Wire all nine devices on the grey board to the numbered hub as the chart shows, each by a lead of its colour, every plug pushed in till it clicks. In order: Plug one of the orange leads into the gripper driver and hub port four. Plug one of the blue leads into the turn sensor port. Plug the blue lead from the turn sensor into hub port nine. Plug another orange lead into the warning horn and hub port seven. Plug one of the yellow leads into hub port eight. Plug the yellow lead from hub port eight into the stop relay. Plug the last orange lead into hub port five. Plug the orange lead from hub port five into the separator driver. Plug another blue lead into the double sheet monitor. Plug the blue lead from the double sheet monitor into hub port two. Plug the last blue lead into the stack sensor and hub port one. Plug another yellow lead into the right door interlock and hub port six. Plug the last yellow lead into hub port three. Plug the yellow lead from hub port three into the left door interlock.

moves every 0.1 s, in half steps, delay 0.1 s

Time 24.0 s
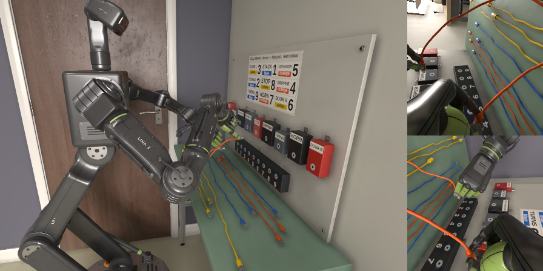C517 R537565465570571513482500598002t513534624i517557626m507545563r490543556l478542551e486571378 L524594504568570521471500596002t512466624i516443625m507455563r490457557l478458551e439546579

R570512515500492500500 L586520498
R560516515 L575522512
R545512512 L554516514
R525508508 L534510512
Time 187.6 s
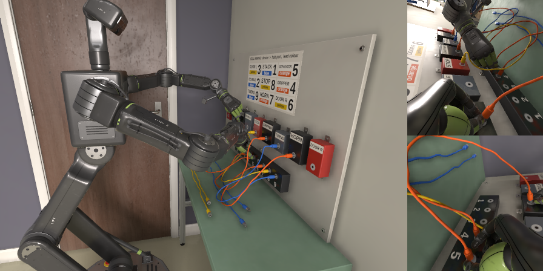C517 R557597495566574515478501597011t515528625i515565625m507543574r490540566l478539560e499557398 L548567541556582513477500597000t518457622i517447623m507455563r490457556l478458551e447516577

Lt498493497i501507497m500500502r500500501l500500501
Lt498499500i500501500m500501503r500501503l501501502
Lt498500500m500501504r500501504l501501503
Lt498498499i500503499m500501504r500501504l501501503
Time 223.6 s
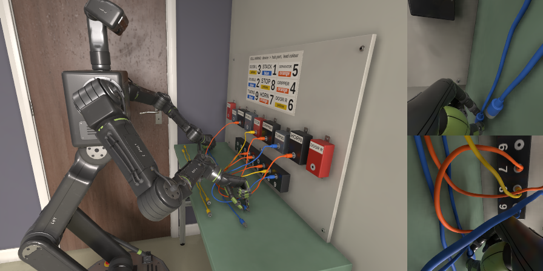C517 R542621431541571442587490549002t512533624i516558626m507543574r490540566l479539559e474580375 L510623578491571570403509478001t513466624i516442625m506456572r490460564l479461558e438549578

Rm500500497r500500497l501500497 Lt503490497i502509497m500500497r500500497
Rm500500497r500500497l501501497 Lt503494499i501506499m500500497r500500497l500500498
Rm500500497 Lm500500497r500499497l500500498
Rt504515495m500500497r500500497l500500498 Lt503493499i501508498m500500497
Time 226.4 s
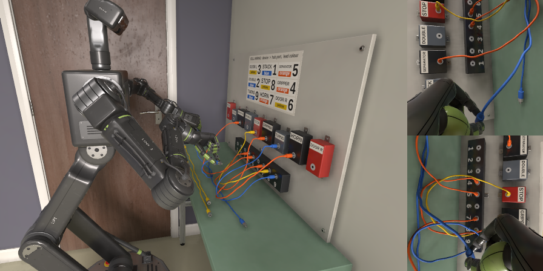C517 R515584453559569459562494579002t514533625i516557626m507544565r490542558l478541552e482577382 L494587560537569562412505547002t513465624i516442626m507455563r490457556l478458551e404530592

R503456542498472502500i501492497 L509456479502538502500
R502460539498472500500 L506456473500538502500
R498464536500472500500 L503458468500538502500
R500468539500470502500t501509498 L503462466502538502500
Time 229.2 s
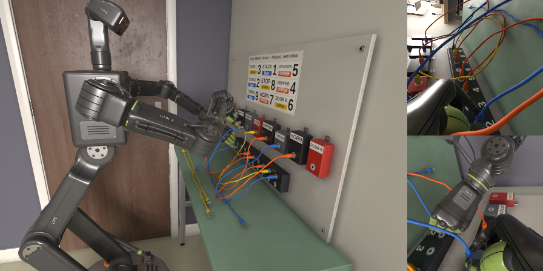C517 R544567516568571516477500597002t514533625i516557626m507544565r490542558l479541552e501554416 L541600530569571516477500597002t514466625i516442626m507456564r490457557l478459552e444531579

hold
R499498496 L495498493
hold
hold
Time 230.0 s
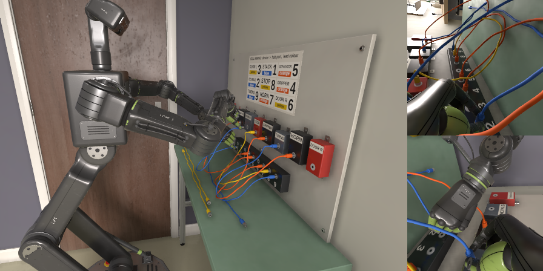C517 R546567517566573516476500597002t514533625i516557626m507545565r490542558l479541553e501553416 L541600529569571516477500597002t514466624i516442626m507456566r490458558l479460553e445531579

R512494503498498508500 L513494497498502508500
R510496500 L513492497499502506500
R508496500 L511492498499500504500t500493498i501508497
R504496499499500504500 L509494498
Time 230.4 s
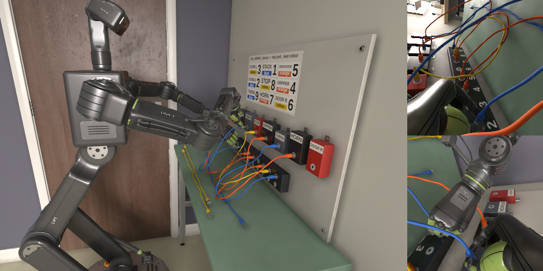C517 R549567518562577516475500597002t515533625i516557626m507545565r490542558l479541553e501550419 L544599529566573515477500597002t514466624i516442626m507456566r490458558l479460553e446533578

R502496498498502508500 L507498497
R505498497497502514500t500510497m499500501 L506498499
R504498499497500516500t500511496i501491497
R504496499497500512500t500510497i501492498 L502496498500500500500t501490498i501508498
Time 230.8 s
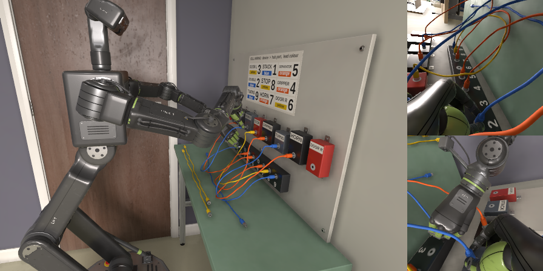C517 R549567518556582514475500597002t515534625i516557626m506545565r490542558l479541553e502548422 L545599529565574515477500597002t513466625i516443625m507456566r490458558l479460553e447534577

Rt501511497i502490497m500500499 Lt501489497i502509497m500500499r500499499l500499499
Rt501512496i502489496m500500498r500500499l500501499 L502496498t501488497i502510497m500499498
Rt500513496i502487496r500501498 Lt501487496i502512496r499499498
Rt501515495i502486495m500500498l500501498 Lt501485495i502513495l500500499
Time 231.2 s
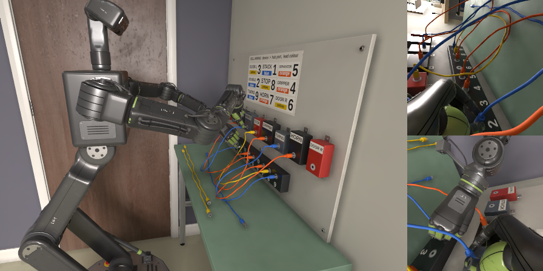C517 R549566518553584514475500597002t515534625i516557626m506545565r490542558l478541552e502546423 L545599529565574515477500597002t513466625i517443626m507455564r490457558l478459552e447534577

Rt501516495i502485495 Li502514495m500500499
hold
hold
L495496497
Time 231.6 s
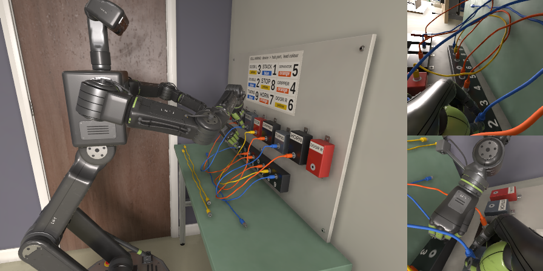C517 R549566518553584514475500597002t515534625i516557626m506545563r490543556l478542551e502546423 L545599530565574515477500597001t513465624i517443626m507455563r489457556l478459551e447534577

L489496495500498500500e500486502
L493500496502492502500t502488496i501512496
L500500498502486500500t502492498i500508497
L505500497500488500500t502493499i500507498m500500501e512482492
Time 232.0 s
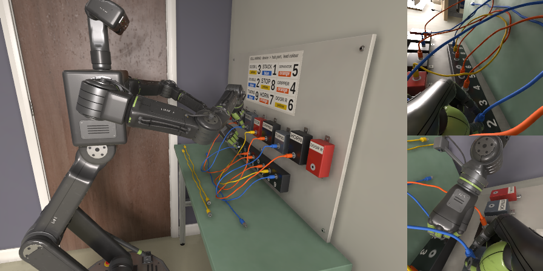C517 R549566518553584514475500597002t515534625i516557626m506545563r490543556l478542551e502546423 L545599530564575518473499596001t512465624i517442626m507455563r489457556l478459551e448530577

L507496497r500500501l501500501
L504498501t502492498m500501502r500501502
L504494499i501508497
Lt501490497i502509497
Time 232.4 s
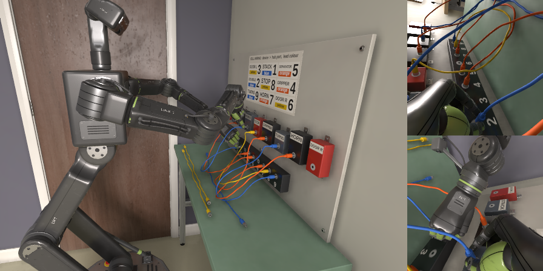C517 R549566518553584514475500597002t514534625i516557626m506545563r490543556l478542551e502546423 L546599530563575520470500595001t513465625i516442626m507456565r490458558l479459552e450528576

Lt501489496i502510496m500499499r500499499
Lt501487496i502511496r500499498l500500499
Lt501486496i502512496m500499498
Rt501519494i503482493 Lt501482494i502516494
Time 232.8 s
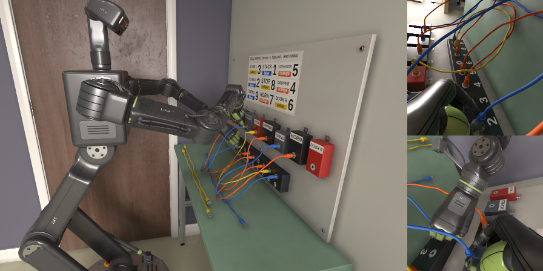C517 R549566518553584514475500597002t514534625i516557626m506545563r490543556l478542551e502546423 L546599530563575520470500595001t513465625i517443625m507455564r490457557l478459552e450528575

R505500497t502527489i505474488 Lt503474489i504524489
R511500496t503529488i506472487 Lt503472488i504526488
R517498498i506472486 Li505526487
R523498497
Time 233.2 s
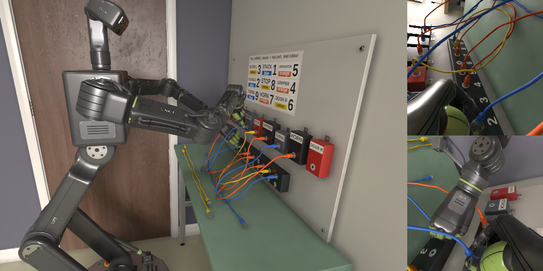C517 R550567518552584514475500597001t515535625i516557626m506545563r490543556l478542551e502546424 L546599530563575520470500595000t513464624i516443625m507455563r490457556l478459551e450528575

R525500497 L505496497t503480492i503519492r500499499l500499499
R522502495 L507494497t502487496i501512496m500500499
R516502493 L507494497t503485495i501513495
R516502493t499529488i505474487 Lt503483494i501516493
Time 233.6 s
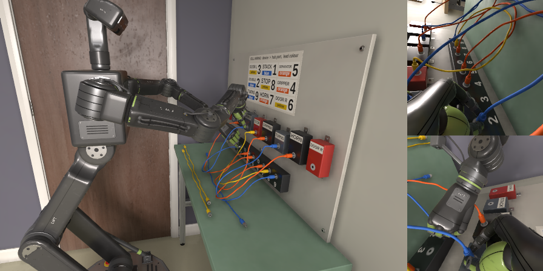C517 R552566518552584514475500597000t517535625i516556626m506545563r490543556l478542551e502545425 L546599530563575520470500595000t513464624i517443626m507455563r490457556l478458551e450529575

Lt503480493i502519492
Lt503477491i503521491
Lt504477490i504521490
L502500498t505479490i504519490
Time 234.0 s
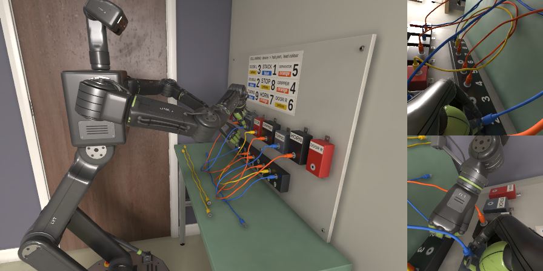C517 R552566518552584514475499597000t518535625i517556626m506545563r490543556l478542551e502545425 L547598530563575520470500595000t513458623i517449623m507455562r490457556l478458550e450529575

Rt498528488i505473487r500500499 L504498499t502501502i499498502m499502512r500503510l501503509
Lt502500502
Li500500502
Lt503493498i501506498
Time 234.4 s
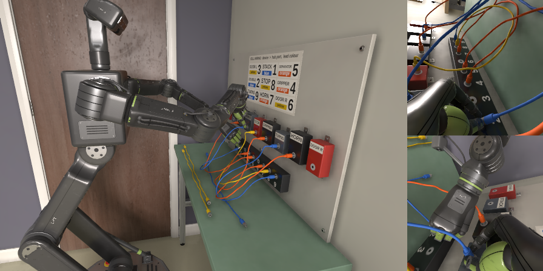C517 R552566518552584514475499597000t518535625i516556626m506545563r490543556l478542551e502545425 L547598530564574520470500595000t513459624i516447626m506457573r490460565l478461558e450529575

Rt497528488 Lt503482493i503518493m500500498r500500498l501500498
Lt504478491i504521490m501500497r500500497
R500498498500500500500 Lt503488495i501512495m501500497r500500497l501499497
Lt502497499i498502499m500500497r500500497l501500497
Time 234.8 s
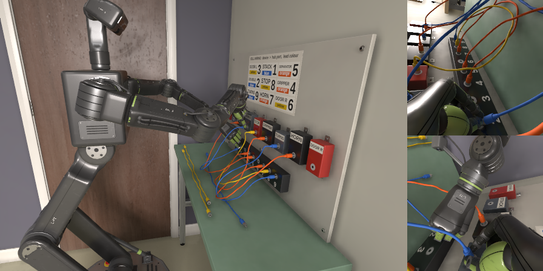C517 R552566518552584514475500597000t517535625i516556626m506545563r490543556l478542551e502545425 L547598530564574520470500595000t513457624i519450625m506457571r490460563l479461557e450529575

R502500498 Lt503498499m500500497r500500497l500500498
Rt506518493i503483492 Li500502499m500500497r500500497l500500498
Rt506512496i502489495m500500501r500500501l500500501 Lm500499498r500499498l500499499
Rt505506498i501494497m500500502r500499502l501499502 Lt502497499r500499500
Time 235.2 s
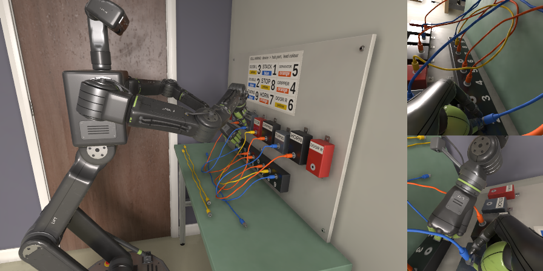C517 R552565519553584515475499597000t511542623i517550624m506545563r490543556l478542551e502545425 L548598530564575520470500595000t513458624i518448625m507457568r490460560l479460554e450529575

Rt504503499i500497499m500499504r500499503l501499503
Rm500499504r500499504l501499503
Rm500499504r500499503l500499503 Lm500500501
Rt503504499r500499502 Ll500500501
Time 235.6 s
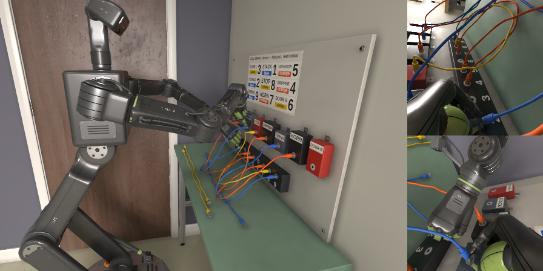C517 R552565519553584515474499597000t512541623i517551624m506544567r490542560l479540554e502545425 L548598530563575520470500595000t513459624i518448625m506456567r490459560l479460554e450529575

Rr500499502
hold
Rm500500501l501500501
hold
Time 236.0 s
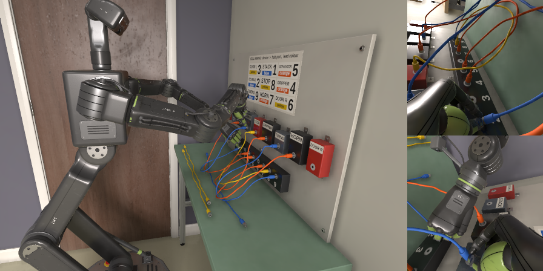C517 R552565519553584515474499597000t512541623i517551624m506543569r490541562l478540555e502545425 L548598530563575520470500595000t513459624i518448625m506456568r490459560l478460555e450529575

hold
Rt503502499i500499499m500500501l500500501 Lt501500499i500499500m500500501r500500501
Rt503495501i499506501m500500502r500500502l500500502 Lt501507500i499493501m500501503r500500502l501501502
Rt502489501i498513501m500500502l500499502 Lt501513500i499486501m500500505r500499503l501502503
Rt502488501i498513501m500500502r500500502l500499502 Lt501513500i498487500m500500505r500499503
Rt501490501i499510500m500500502r500500502l500500502 Lt501509501r500500502l500500502
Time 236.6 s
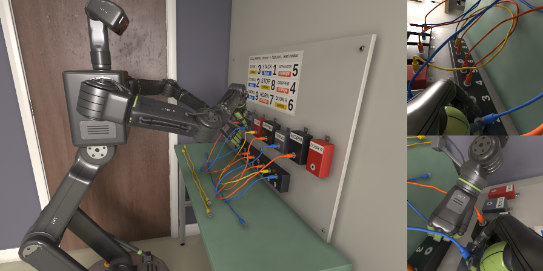C517 R552565519553584515474499597002t514534624i516559625m506543572r490541564l479539558e502545425 L548598530563575520470500595005t514467624i517438626m506456572r490458563l479461557e450529575

Rt501496500i500504500m500500502l500500502
Rt500499500l501501502 Lt500501500i499499500r500501501l500500501
Rt500501500l501501502 Lt500499500r500501501l500500501
Lr500501501
Lr500501501
hold
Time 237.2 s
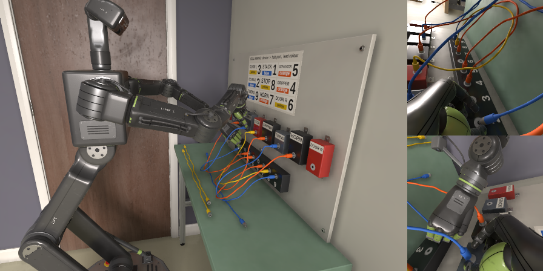C517 R552566519553583515474499597011t515528624i516565625m506543574r490541566l479539560e502545425 L548598530563575520470500595013t515472624i515433626m506456574r490460566l479461559e450529575

hold
L494502499501504494500t500502500i500498500
L488504499503508486500
L483508502502510480500
Rl499500500 L481508502503514478500
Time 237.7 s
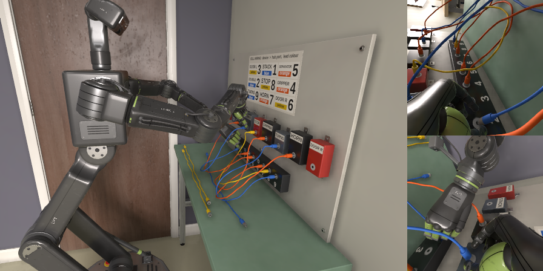C517 R552566519553583515474499597011t515528624i516565625m506543574r490541566l479539560e502545425 L546599531569570519473500596015t515474624i515432626m506456574r490460566l479461560e448530576

L479510502503514476500
L483510502504516474500
L491510502506516473500
L496514501506516473500
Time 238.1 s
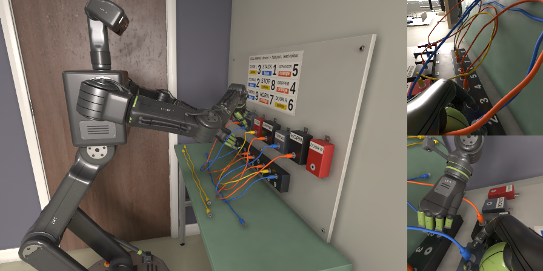C517 R552565519553583515474499597011t515528624i516565625m506543574r490541566l478539560e502545425 L544601532582557512484502599015t515474624i515431626m506456574r490460566l479461560e439544580

Rl501500500 L502512500504516472500i500501500
L502514500504516472500
L502510502506514475500
L502506502505510479500
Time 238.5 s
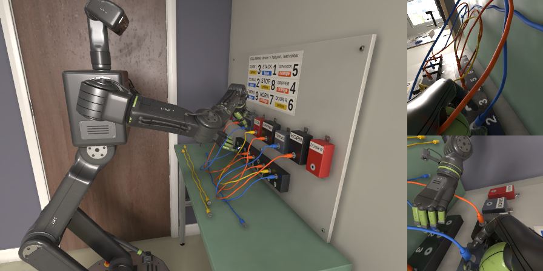C517 R552565519553584515474499597011t515528624i516565625m506543574r490541566l479539560e502545425 L544604532592540504495501600015t515474624i515432626m506456574r490460566l479461560e430565574

Rl500499500 L502502500503506486500
hold
hold
hold
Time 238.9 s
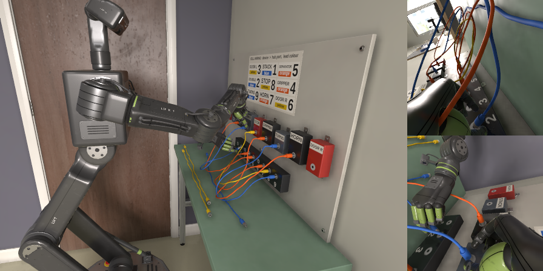C517 R552565519553584515474499597011t515528624i516565625m506543574r490541566l479538560e502545425 L544605533595532501499500600015t515474624i515432626m506456574r490460566l479461560e428572570

hold
Rl501501499
L500498498
hold
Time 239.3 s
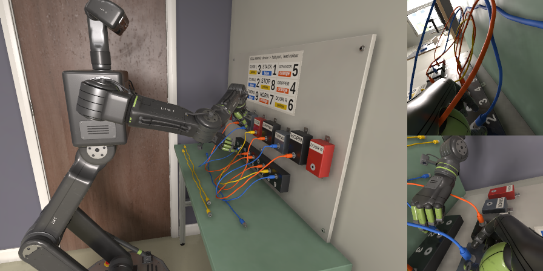C517 R552565519553584515474499597011t515528624i516565625m506543574r490541566l479539560e502545425 L544605532595532501499500600015t515474624i515432626m506456574r490460566l479461560e428572570

hold
hold
hold
hold
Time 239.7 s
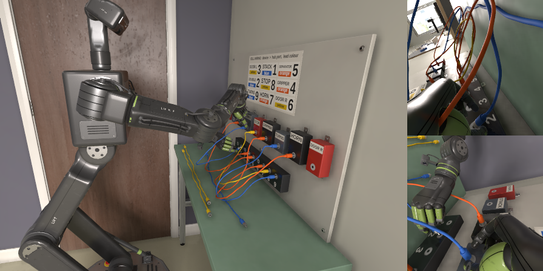C517 R552566519553584515474499597011t515528624i516565625m506543574r490541566l479539559e502545425 L545605532595532501499500600015t515474624i515432626m506456574r490460566l479461560e428572570

hold
hold
hold
hold
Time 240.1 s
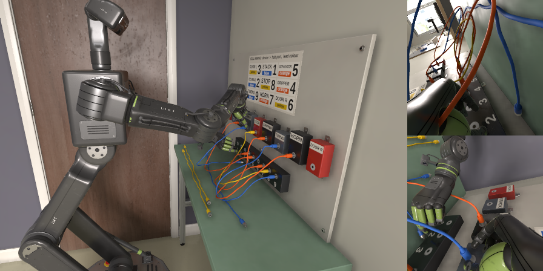C517 R552566519553584515474499597011t515528624i516565625m506543574r490541566l479539559e502545425 L545605532595532501499500600015t515474624i515432626m506456574r490460566l479461560e428572570

Rl500500501
hold
hold
hold
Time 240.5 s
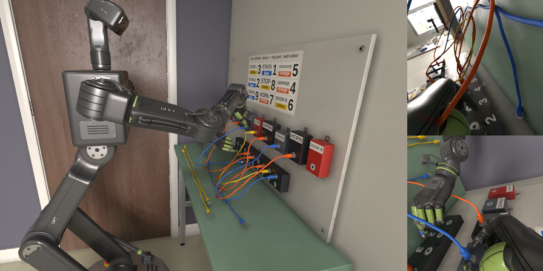C517 R552566519553584515474499597011t515528624i516565625m506543574r490541566l479539560e502545425 L545605532595532501499500600015t515474624i515432626m506456574r490460566l479461560e428572570

hold
Rl499500500 L500502500498498508500t501498500i500503500
L500508502494498517500t501496499i500505499
L500514502492498525500t500498500i499502500
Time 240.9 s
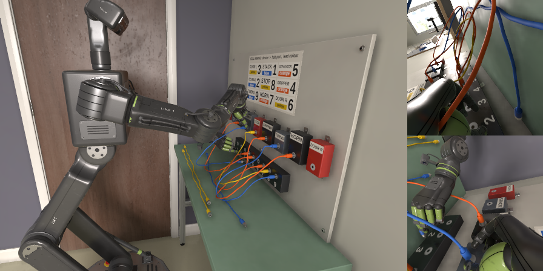C517 R552565519553583515474499597011t515528624i516565625m506543574r490541566l478539560e502545425 L545606532593536501499501600013t515473624i515434626m506456574r490460566l479461560e428571570

L498518502491496531500t500496499i500505498m500500499
Rl501500500 L499518504491496533500t500502501i500499500m499500500e530464511
L499518506493496531500t500501500m500500501
Rl501500499 L501520504494496529500t500501501m500500501
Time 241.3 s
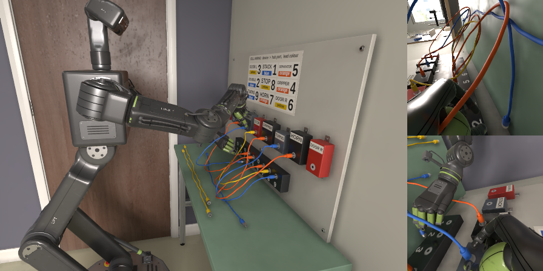C517 R552565519553583515474499597011t515528624i516565625m506543574r490541566l478539560e502545425 L544611533583556500495507600010t515471624i515437625m506456574r490460566l479461560e433565573

L503520503492496525500
L510522500494498517500
L516522501
Rl501500500 L518522500
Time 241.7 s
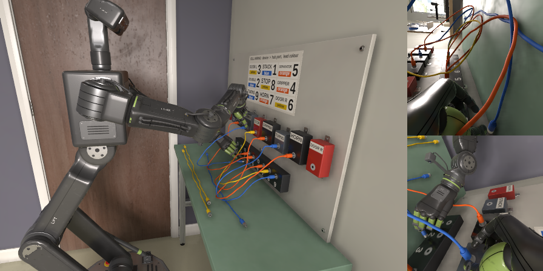C517 R552565519553584515474499597011t515528624i516565625m506543574r490541566l479539559e502545425 L546616534573568499492510599011t515472625i515435625m506456575r490460566l479461560e439562571

L516522500
L513520499
L509518498
L506512499
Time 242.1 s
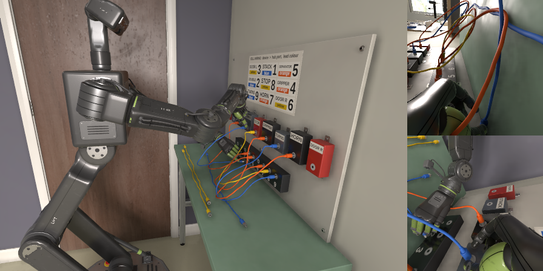C517 R552566519553584515474499597011t515528624i516565625m506543574r490541566l479539559e502545425 L549621535573568499492510599011t515472625i515435625m506456575r490460566l479461560e443565566

L504510499
hold
hold
hold
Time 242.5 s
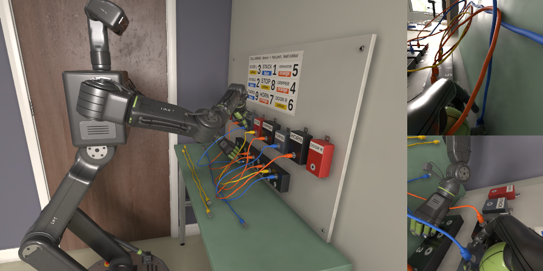C517 R552566519553584515474499597011t515528624i516565625m506543574r490541566l479539559e502545425 L550623535574568499492510599011t514472625i515435625m506456575r490460566l479461560e444567564

L500500500502500492500
L502498500501498484500t503500499
L505498503501498488500
Rl500500501 L507500504t502501500
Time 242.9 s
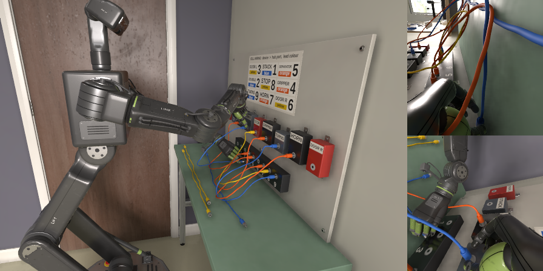C517 R552566519553584515474499597011t515528624i516565625m506543574r490541566l479539559e502545425 L550623535578563500492510599010t515471624i515435625m506456575r490460566l479461560e443568564

L506500501
L502500498
Lt501502501
hold
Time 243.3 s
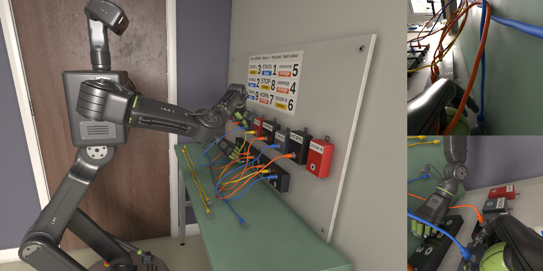C517 R552566519553584515474499597011t515528624i516565625m506543574r490541566l479539560e502545425 L552623536578562500492510599010t515471624i515435625m506456575r490460566l479461560e443569563

hold
Rl499500500 Lt500496500i500504500
hold
Rl500500499 Lt500495500i500504500
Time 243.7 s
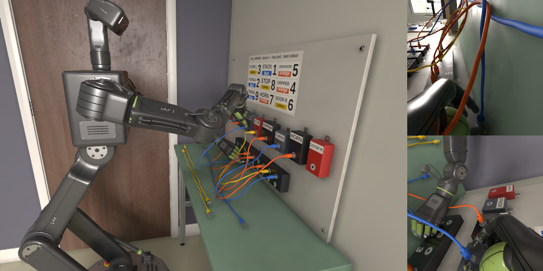C517 R552565519553584515474499597011t515528624i516565625m506543574r490541566l478539560e502545425 L552623536578562501492510599008t514470624i515437625m506456575r490460566l479461560e443569563

L498500498t501495500i501504500
Lt501495500i500504500
Lt501495500i500505500
Lt501495499i500504499m500500499
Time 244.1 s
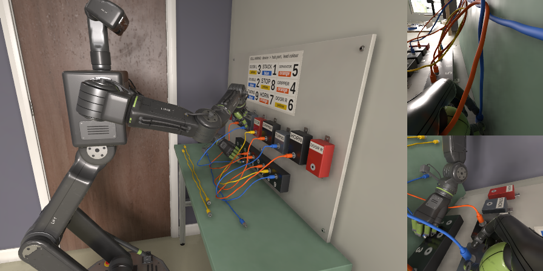C517 R552565519553584515474499597011t515528624i516565625m506543574r490541566l479539559e502545425 L552623536578562500492510599003t514466625i516440626m506456575r490460566l479461560e443569563

Lt502489497i502510497m500500497r500499498l500500498
Lt503484495i503515495r500500497l501500497
Rl501501500 Lm500500497
Lm500500497r500500497l501499497
